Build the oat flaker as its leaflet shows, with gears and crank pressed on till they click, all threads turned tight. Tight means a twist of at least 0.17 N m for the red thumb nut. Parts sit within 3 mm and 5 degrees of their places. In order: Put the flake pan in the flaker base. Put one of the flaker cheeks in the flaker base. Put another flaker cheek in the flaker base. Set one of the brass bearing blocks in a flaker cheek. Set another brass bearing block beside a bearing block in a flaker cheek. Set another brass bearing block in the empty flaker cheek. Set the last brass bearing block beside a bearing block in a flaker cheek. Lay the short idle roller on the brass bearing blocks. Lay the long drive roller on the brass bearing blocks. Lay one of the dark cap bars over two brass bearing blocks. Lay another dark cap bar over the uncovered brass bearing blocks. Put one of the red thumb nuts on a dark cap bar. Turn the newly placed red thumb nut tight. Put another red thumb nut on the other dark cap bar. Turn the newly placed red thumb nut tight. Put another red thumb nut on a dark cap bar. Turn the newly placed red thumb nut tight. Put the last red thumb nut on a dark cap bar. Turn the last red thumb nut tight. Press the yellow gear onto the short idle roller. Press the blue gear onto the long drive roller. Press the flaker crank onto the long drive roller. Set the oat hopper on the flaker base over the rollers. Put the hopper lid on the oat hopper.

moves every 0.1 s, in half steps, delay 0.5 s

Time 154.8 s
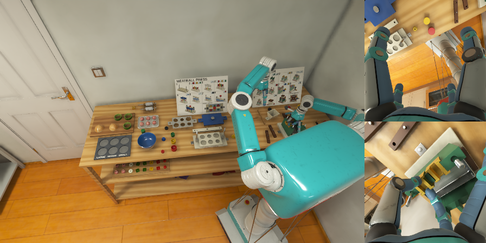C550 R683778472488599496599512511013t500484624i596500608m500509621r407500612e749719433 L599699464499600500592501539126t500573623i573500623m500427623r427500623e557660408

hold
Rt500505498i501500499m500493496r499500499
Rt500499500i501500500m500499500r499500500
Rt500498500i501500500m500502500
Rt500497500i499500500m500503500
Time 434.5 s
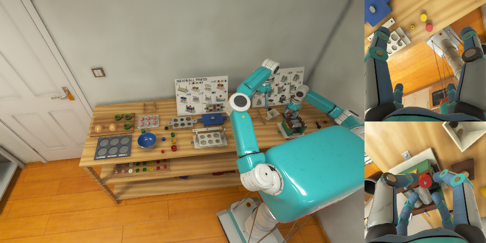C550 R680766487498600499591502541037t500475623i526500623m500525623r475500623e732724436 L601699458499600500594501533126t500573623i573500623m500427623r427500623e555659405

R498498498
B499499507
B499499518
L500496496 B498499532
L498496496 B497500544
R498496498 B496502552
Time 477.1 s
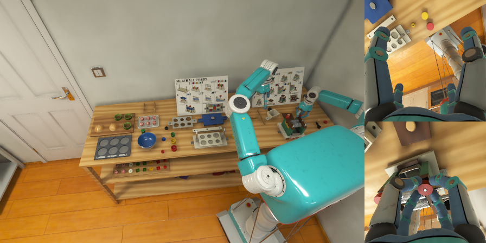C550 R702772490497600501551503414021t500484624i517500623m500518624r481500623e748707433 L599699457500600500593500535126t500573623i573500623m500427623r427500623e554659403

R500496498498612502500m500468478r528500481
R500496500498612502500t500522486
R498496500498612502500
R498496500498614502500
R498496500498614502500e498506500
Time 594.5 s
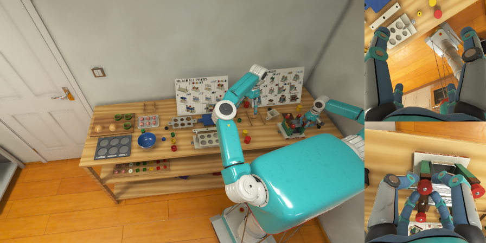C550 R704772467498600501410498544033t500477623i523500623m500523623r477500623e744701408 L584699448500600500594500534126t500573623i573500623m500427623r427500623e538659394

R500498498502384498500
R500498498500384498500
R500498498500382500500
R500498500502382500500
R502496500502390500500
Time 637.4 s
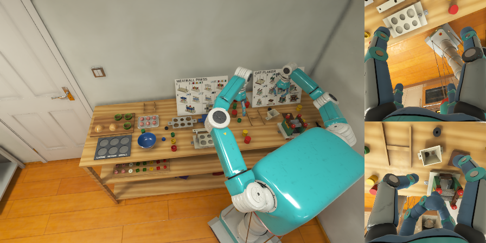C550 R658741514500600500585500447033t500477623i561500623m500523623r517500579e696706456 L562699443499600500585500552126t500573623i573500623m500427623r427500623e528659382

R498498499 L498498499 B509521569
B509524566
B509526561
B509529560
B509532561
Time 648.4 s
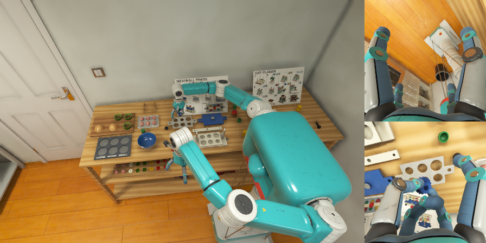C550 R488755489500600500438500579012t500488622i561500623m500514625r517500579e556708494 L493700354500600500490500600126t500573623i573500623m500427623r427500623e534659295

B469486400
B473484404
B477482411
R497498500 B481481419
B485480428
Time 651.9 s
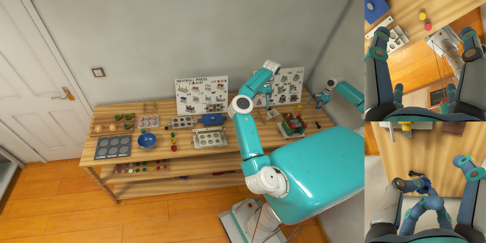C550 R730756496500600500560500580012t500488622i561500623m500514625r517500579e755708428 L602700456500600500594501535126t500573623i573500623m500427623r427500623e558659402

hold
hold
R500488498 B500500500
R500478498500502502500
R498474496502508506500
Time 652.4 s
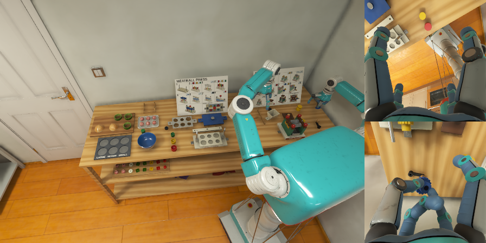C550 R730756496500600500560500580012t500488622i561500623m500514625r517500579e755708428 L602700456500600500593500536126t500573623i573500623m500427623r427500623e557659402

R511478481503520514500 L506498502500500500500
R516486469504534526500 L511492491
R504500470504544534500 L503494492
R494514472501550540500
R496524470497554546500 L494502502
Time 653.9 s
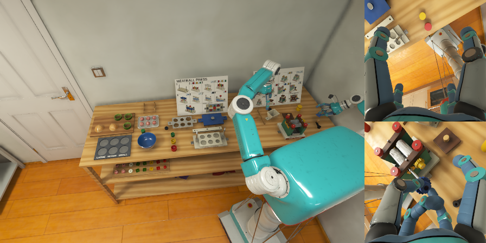C550 R729761480435573520575566504012t500488622i561500623m500514625r517500579e767723398 L602700456500600500594500535126t500573623i573500623m500427623r427500623e557659402

R495532486478514533500
R494530496487506519500
R494526502495502508500
R496518506
hold
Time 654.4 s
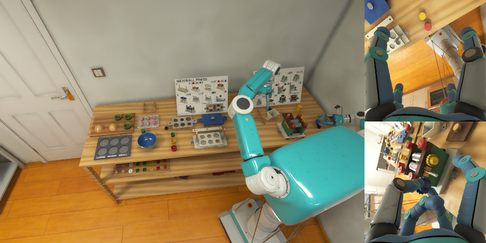C550 R728769471412539528528589463012t500488622i561500623m500514625r517500579e762737386 L602700456500600500594500535126t500573623i573500623m500427623r427500623e557659402

R500500500
hold
hold
R496504506502502500500
R495510514504502500500
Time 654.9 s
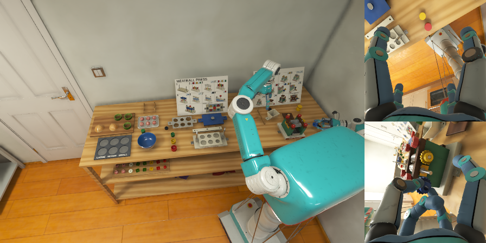C550 R727776471409530529514588455012t500488622i561500623m500514625r517500579e757743387 L602700456500600500594500535126t500573623i573500623m500427623r427500623e557659402

R493514520504502502500
R493516522506502502500
R493510516
R493504509
R492500503
R492498499
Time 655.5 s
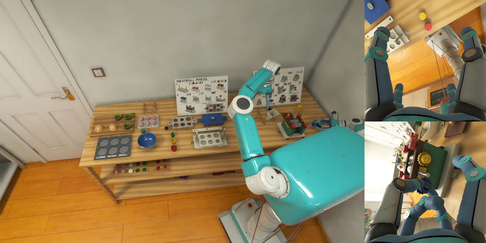C550 R726777473409529530514589456012t500488622i561500623m500514625r517500579e756743389 L602699456500600500594500535126t500573623i573500623m500427623r427500623e557659402

R490498497
R490498497
R490498497
R492498499
R496498498
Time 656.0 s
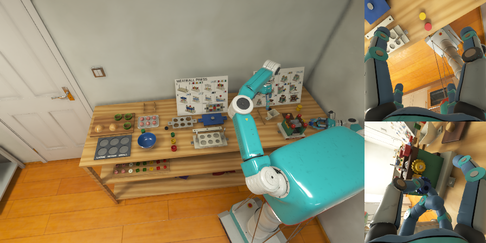C550 R725780477410528532513590458012t500488622i561500623m500514625r517500579e753745393 L602700456500600500594500535126t500573623i573500623m500427623r427500623e557659402

hold
hold
R492498499
R482496497
R478496495
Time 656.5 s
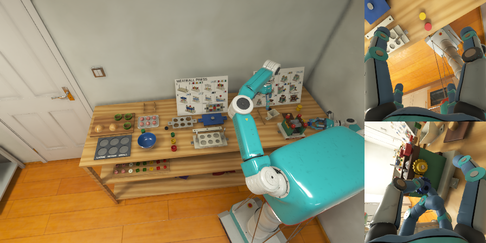C550 R722780477410528532513590458012t500488622i561500623m500514625r517500579e752746392 L602700456500600500594500535126t500573623i573500623m500427623r427500623e557659402

R480498497
R488498499
hold
hold
R500498498
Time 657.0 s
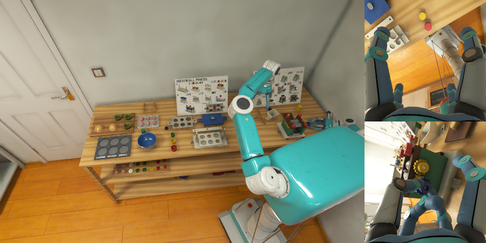C550 R720780476409528532513590458012t500488622i561500623m500514625r517500579e752746391 L602700456500600500594500535126t500573623i573500623m500427623r427500623e557659402

R498498498
R496498498
R494498498
R492498497
R492498497
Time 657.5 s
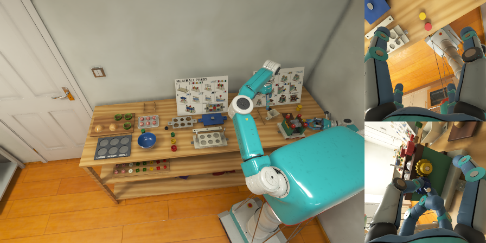C550 R717780476410528532513590458012t500488622i561500623m500514625r517500579e751747390 L602700456500600500594500535126t500573623i573500623m500427623r427500623e557659402

R492498499
R494498498
R496498498
hold
hold
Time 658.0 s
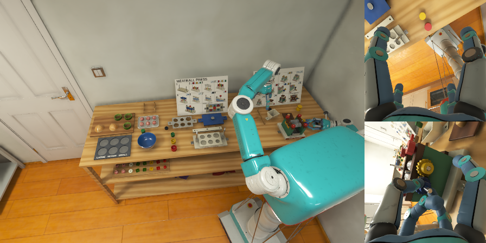C550 R715780476410528532513590458012t500488622i561500623m500514625r517500579e751748389 L602700456500600500594500535126t500573623i573500623m500427623r427500623e557659402

hold
R496498498
R490498499500502500500
R486500499t500500501m500497498
R484500499t500501502m500496497
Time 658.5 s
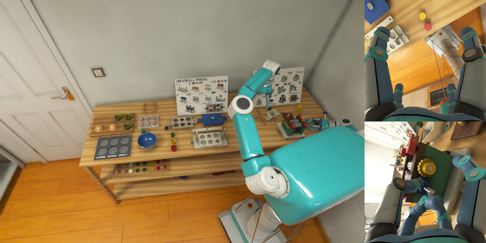C550 R714780476409528532513590458012t500488622i561500623m500514625r517500579e751748389 L602700456500600500594500535126t500573623i573500623m500427623r427500623e557659402

R478500499t500501503m500494495
R472502500t500501503m500492494
R468504498t500500503m500489494
R464508498t500498503m500485493 L496500500
hold
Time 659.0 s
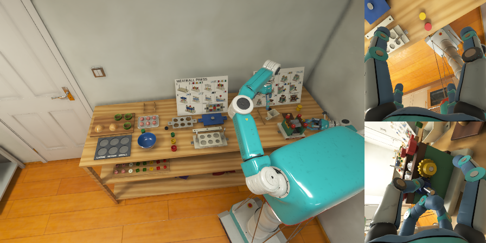C550 R713780476410528533512590458013t500488622i561500623m500514624r517500579e750748388 L602699456500600500594500535126t500573623i573500623m500427623r427500623e557659402

hold
hold
R460508499
hold
hold
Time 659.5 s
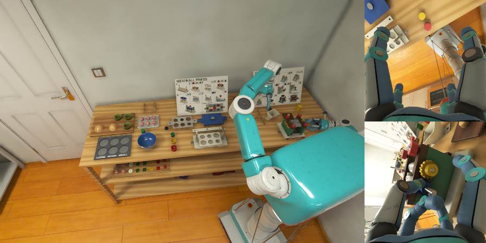C550 R713779476410527535511590458012t500490624i561500623m500516624r517500579e750749387 L603699456499600500594501535126t500573623i573500623m500427623r427500623e557659402

hold
hold
R464508500
R472506500
R478504499
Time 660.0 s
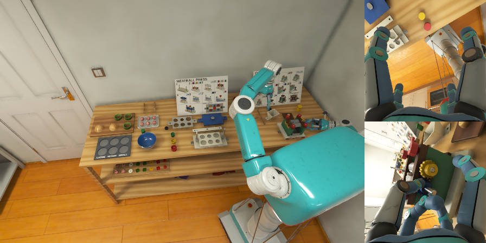C550 R713779476410527535511590458012t500490624i561500623m500516624r517500579e750749387 L603699456499600500594501535126t500573623i573500623m500427623r427500623e557660402

R486502499
R494502500
R500500500
R502496500t500501496m500497500
R508494501t500503493
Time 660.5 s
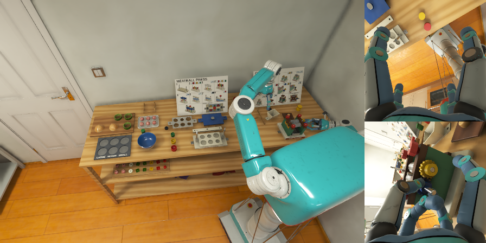C550 R713779476410527535511590458012t500490624i561500623m500515624r517500579e750749388 L603699456499600500594501535126t500573623i573500623m500427623r427500623e557659402

R510496501t500500493m500497500
R510496499t500504491m500494498
Rt500506494m500491496
Rt500504501m500490495
Rt500500505m500491495
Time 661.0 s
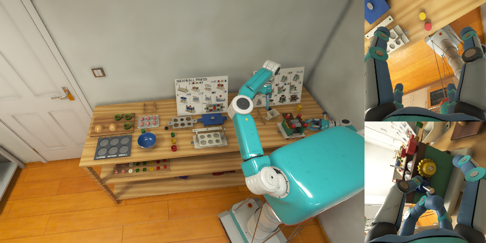C550 R714780476410528533512590458014t500485627i561500623m500513623r517500579e750748388 L602700456500600500594500535126t500573623i573500623m500427623r427500623e557659402

Rt500498506m500494496
Rt500497505m500496496
Rt500496505m500499498
R500498500t500495505m500501499
Rm500504502
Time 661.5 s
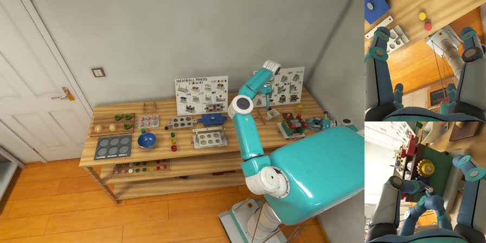C550 R715780476410528533513590458006t500491617i561500623m500510623r517500579e751748389 L602700456500600500594500535126t500573623i573500623m500427623r427500623e557659402

Rt500499500m500505503
Rt500503497m500506504
Rm500502502
Rm500499500
Rt500501499m500497499
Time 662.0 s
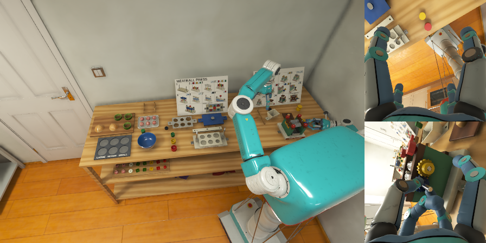C550 R715780476410528533512590458010t500486626i561500623m500510621r517500579e751748389 L602700456500600500594500535126t500573623i573500623m500427623r427500623e557659402

R500498498
Rm500498499
hold
Rt500501499
Rt500484499m500511500
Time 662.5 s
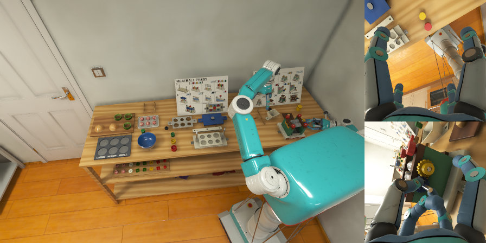C550 R715780476410528533512590458014t500488624i561500623m500515625r517500579e751748389 L602700456500600500594500535126t500573623i573500623m500427623r427500623e557659402

Rt500486496
Rt500482499
Rt500496500
Rt500501502
Rt500505501
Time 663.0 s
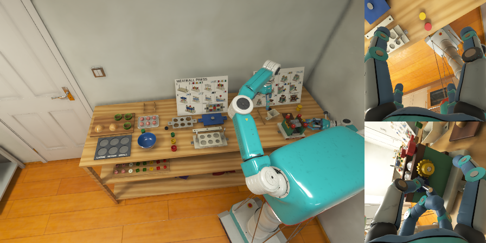C550 R715780476410528533513590458011t500488624i561500623m500512623r517500579e751748389 L602700456500600500594500535126t500573623i573500623m500427623r427500623e557659402

hold
hold
hold
hold
R508496495
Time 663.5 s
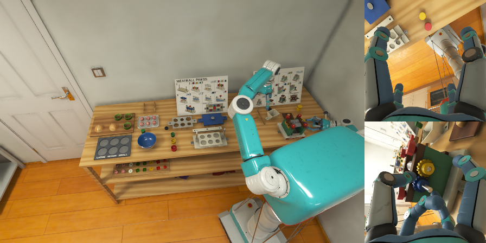C550 R715780476410528533513590458037t500473622i561500623m500523624r517500579e751748389 L602700456500600500594500535126t500573623i573500623m500427623r427500623e557659402

R518496493
R522498493
R520498495
hold
hold
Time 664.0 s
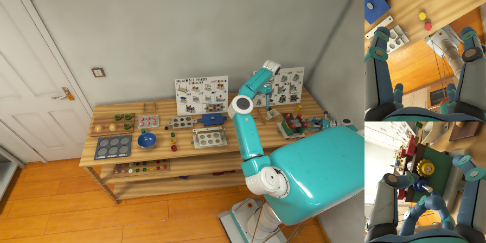C550 R715780476410528533513590458034t500476623i561500623m500523624r517500579e751748389 L602700456500600500594500535126t500573623i573500623m500427623r427500623e557659402

R500498498
hold
Ri496500500r490500521
R502492498504500498500i488500500r459500544
R504486500505500492500i488500500
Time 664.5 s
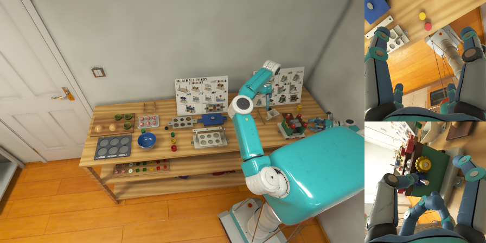C550 R720780475410528533513590458034t500476623i561500623m500523624r517500579e752747389 L602700456500600500594500535126t500573623i573500623m500427623r427500623e557659402

R512484499513500481500i488500500
R518484499522498471500i488500500
R524486500529494460500i488500500
R528490500535492450500i488500500m500501500
R530494500535488446500i488500500
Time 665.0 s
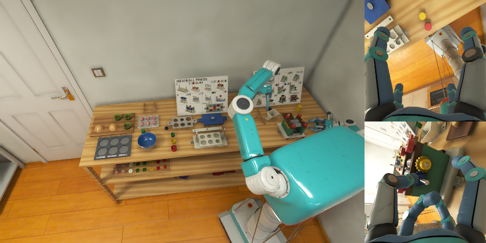C550 R720779475410528533513590459034t500476623i558500623m500523624r510500597e752747388 L602700456500600500594500535126t500573623i573500623m500427623r427500623e557659402

R532494500532484444500i488500500
R532494502530482442500i488500500
R530496502528480440500t500503499i497500499m500496498r504500499
R530496500524476440500t500510497i489500496m500485494r514500495
R530496500522474440500t500499500i497500500m500499500r501500500
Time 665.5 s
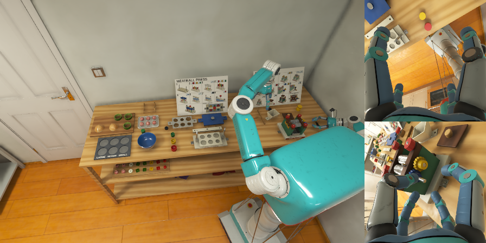C550 R725777475421548539543588479034t500476623i540500623m500523624r477500623e758742383 L602700456500600500594500535126t500573623i573500623m500427623r427500623e557659402

R530498502518472441500t500497501i496500501m500504501r496500501
R530500502514472441500i500500502
R528504502508470441500
R526506500504468442500
R526508502502468444500
